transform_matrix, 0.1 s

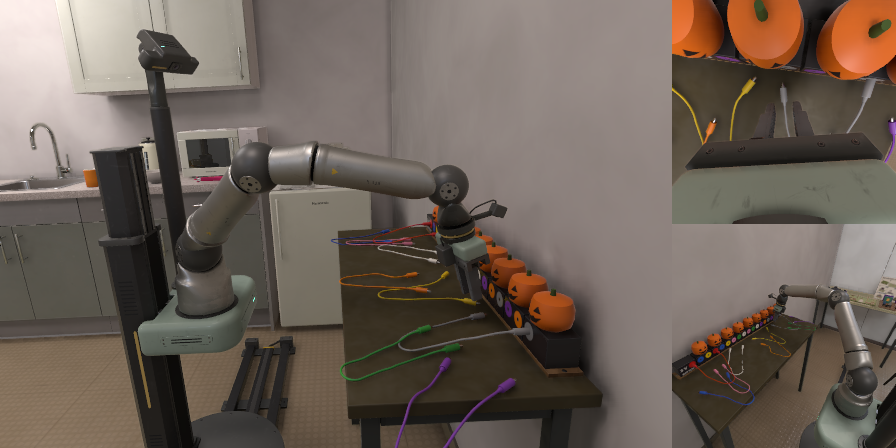R 664 -273 66, 26 5 -97, 22 -98 0, 25. Base. Camera 402 -1018 418, 0 97 -26, 100 -1 -5
matrix: 0.942 0.220 0.256 0.664 0.213 -0.976 0.055 -0.273 0.261 0.003 -0.965 0.066; gripper: 0.025
base: 0.000 0.000 0.000

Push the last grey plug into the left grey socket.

matrix: 0.942 0.220 0.255 0.669 0.213 -0.976 0.055 -0.271 0.261 0.003 -0.965 0.047
